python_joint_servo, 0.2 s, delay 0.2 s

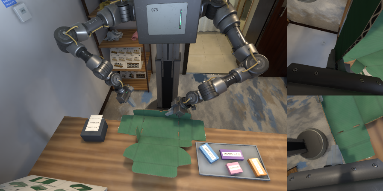R joints 89 40 -123 113 -34 -7 -107, 456 -177 105, 6 42 -91, 99 -14 0, 0. L joints 58 30 -92 95 -37 -5 50, 459 30 46, 1 -67 -74, 100 1 0, 3. Torso joints 845. Base. Camera 1038 55 817, -67 -18 -72, -16 98 -10
right.servo_j([1.551, 0.699, -2.152, 1.970, -0.591, -0.123, -1.867])
right.gripper.move(0.000)
left.servo_j([1.010, 0.524, -1.600, 1.661, -0.647, -0.082, 0.880])
left.gripper.move(0.003)
torso.move(0.845)
base.move(0.000, 0.000, 0.000)

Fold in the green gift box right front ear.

right.servo_j([1.416, 0.697, -2.142, 1.882, -0.536, -0.149, -1.976])
left.servo_j([1.009, 0.519, -1.602, 1.650, -0.649, -0.075, 0.878])
left.gripper.move(0.000)
torso.move(0.848)
